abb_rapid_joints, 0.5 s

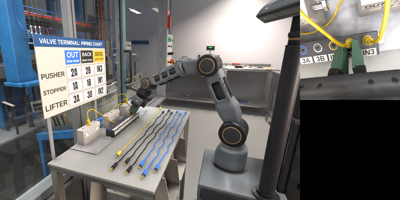R joints 11 19 98 11 34 -20, 599 -84 66, 51 1 -86, 2 -100 0, 10. Torso joints 297. Base. Camera 139 861 408, 34 -90 -26, -93 -36 1
MoveAbsJ [11.0,18.6,98.0,11.1,33.8,-19.9], vmax, fine, tool0;
g_MoveTo 10.5;
Set_torso [297.4];
Set_base [0.0,0.0,0.0];

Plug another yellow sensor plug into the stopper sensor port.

MoveAbsJ [11.0,18.3,98.1,11.1,34.0,-19.9], vmax, fine, tool0;
g_MoveTo 25.5;
